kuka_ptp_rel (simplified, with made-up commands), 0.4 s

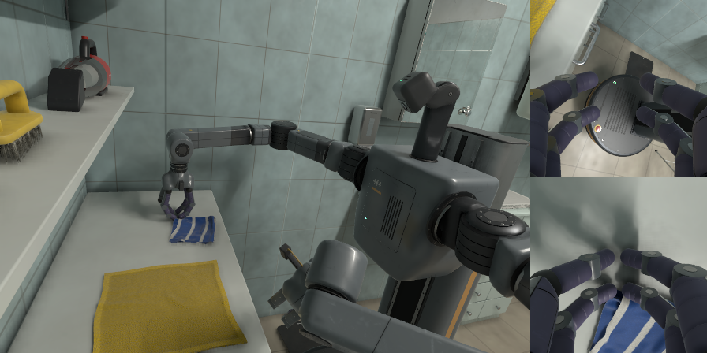R joints 97 71 -100 81 -91 85 0, 635 -469 882, 4 -7 -100, -98 -17 -2, 5, tips 22 -13 175, 22 12 175, -22 13 174, -22 -12 174. L joints 76 82 -83 127 -59 66 -117, 396 92 955, -14 -63 -76, -86 -30 40, 45, tips 22 32 176, 22 -33 176, -22 -32 176, -22 32 176. Torso joints 553. Camera 690 588 1445, -32 -88 -35, -95 30 11

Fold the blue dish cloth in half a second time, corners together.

R: PTP_REL {A1 0.20, A2 0.10, A3 0.14, A4 0.11, A5 -0.01, A6 0.34, A7 -0.01}
R: GRIP(17.6)
R: SET_thumb({thumb_x 0.0, thumb_y -3.1, thumb_z -0.2})
R: SET_index({index_x 0.0, index_y 3.2, index_z -0.3})
R: SET_middle({middle_x 0.0, middle_y 5.2, middle_z 0.3})
R: SET_ring({ring_x 0.0, ring_y -2.7, ring_z -0.2})
L: GRIP(45.9)
